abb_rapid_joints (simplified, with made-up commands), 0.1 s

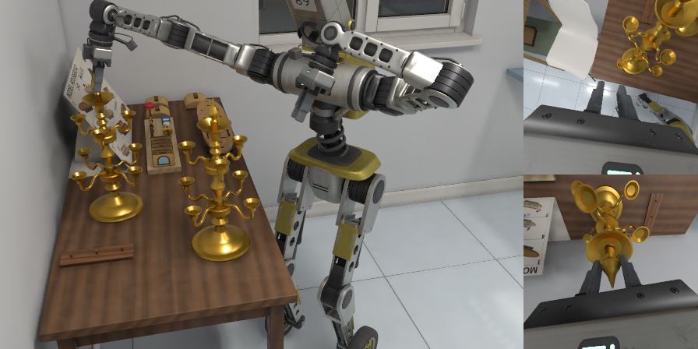R joints 129 63 -107 69 -89 101 -147, 480 -501 1201, 22 -12 -97, 50 87 1, 34. L joints 124 45 -78 129 -74 89 47, 337 97 1207, 44 -19 -88, -63 -77 -15, 24. Torso joints 440. Base. Camera 1382 758 1743, -70 -52 -50, -59 81 -1
T_ROB_R: MoveAbsJ [129.2,63.4,-106.6,69.2,-88.9,101.1,-147.2], v10, fine, tool0;
T_ROB_R: g_MoveTo 33.7;
T_ROB_L: MoveAbsJ [123.9,44.6,-77.9,128.6,-74.3,88.9,47.2], v10, fine, tool0;
T_ROB_L: g_MoveTo 23.9;
Set_torso [440.3];
Set_base [0.0,0.0,0.0];

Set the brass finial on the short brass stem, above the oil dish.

T_ROB_R: MoveAbsJ [129.1,63.5,-106.6,69.4,-88.9,101.0,-147.1], v20, fine, tool0;
T_ROB_R: g_MoveTo 44.0;
